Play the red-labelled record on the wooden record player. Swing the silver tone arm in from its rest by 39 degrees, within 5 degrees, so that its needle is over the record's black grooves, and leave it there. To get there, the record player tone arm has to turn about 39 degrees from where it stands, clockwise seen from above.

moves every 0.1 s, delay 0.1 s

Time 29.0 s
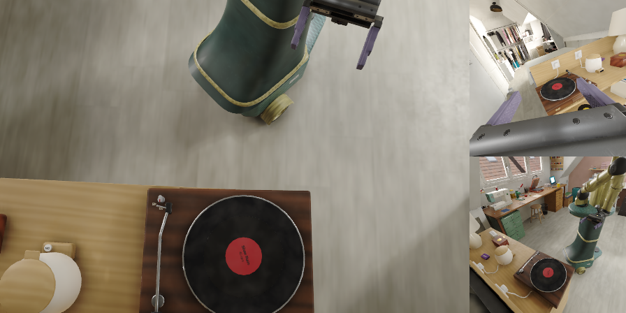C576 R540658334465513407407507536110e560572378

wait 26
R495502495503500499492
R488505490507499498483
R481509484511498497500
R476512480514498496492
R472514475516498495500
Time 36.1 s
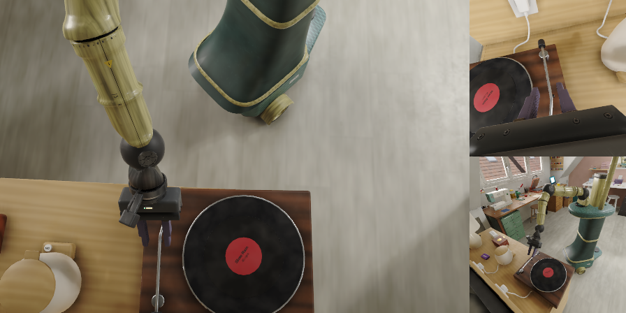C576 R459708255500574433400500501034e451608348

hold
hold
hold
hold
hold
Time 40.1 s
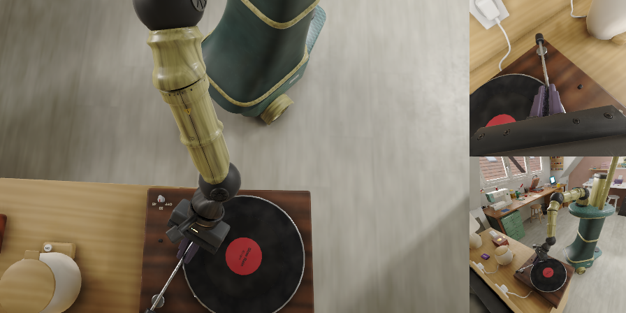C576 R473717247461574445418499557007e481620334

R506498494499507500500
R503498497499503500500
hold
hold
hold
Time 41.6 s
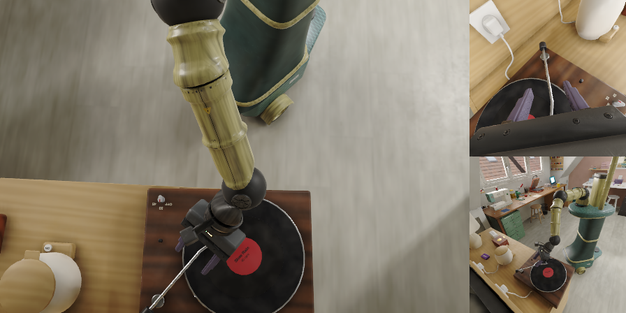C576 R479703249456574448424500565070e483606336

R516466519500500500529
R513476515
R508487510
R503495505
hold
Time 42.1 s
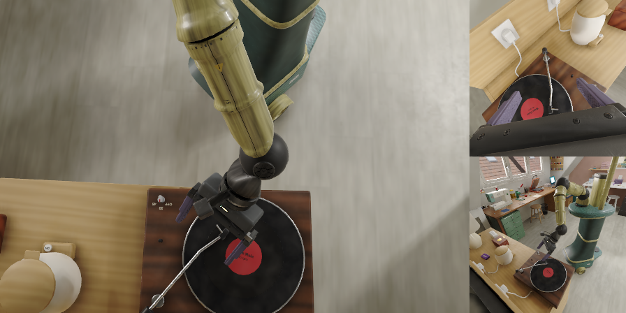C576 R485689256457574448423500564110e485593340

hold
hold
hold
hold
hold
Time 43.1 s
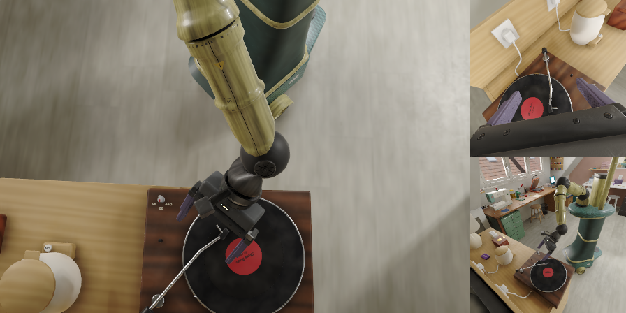C576 R485689257457574448424500564110e485593340

hold
hold
hold
hold
hold
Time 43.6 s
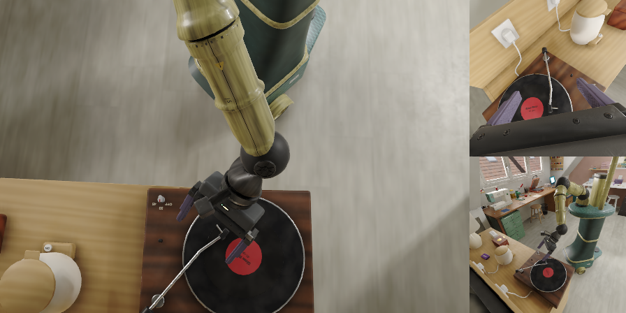C576 R485689257457574448424500564110e485593340

hold
hold
hold
hold
hold
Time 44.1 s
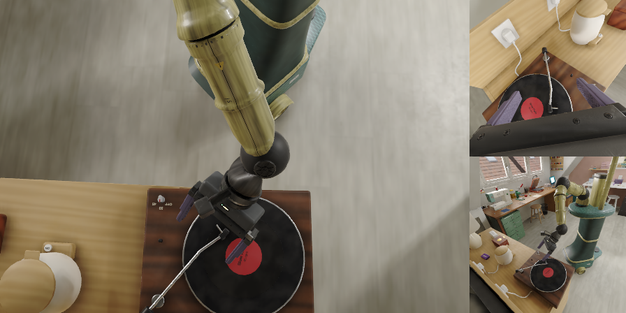C576 R485689257457574448424500564110e485593340

done
